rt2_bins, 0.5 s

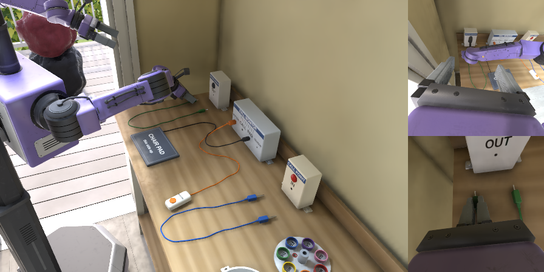R 712 -129 22, 65 -25 -72, -36 -93 1, 12. L 447 30 341, 64 -58 -50, -67 -74 0, 94. Camera -265 -1040 852, 60 51 -62, 66 -75 2

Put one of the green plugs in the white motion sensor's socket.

0 126 100 157 128 128 117 255 128 128 128 128 128 128 0
